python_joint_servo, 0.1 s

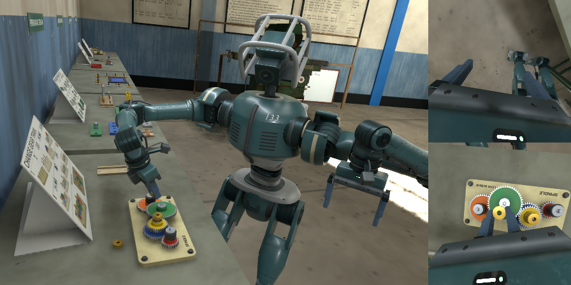R joints 86 38 -85 89 -70 102 -111, 427 -164 113, -40 11 -91, 28 96 0, 25. L joints 148 95 -122 132 -74 113 -139, 273 373 208, -1 0 -100, 0 -100 0, 110. Torso joints 395. Base. Camera 1051 427 607, -80 -50 -34, -56 82 10
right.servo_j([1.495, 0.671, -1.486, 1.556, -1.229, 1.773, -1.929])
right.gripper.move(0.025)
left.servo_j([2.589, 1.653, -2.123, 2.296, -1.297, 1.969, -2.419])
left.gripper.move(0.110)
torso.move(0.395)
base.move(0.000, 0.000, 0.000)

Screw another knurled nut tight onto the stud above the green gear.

right.servo_j([1.494, 0.653, -1.486, 1.530, -1.236, 1.769, -1.937])
right.gripper.move(0.015)
left.servo_j([2.589, 1.654, -2.123, 2.296, -1.297, 1.969, -2.420])
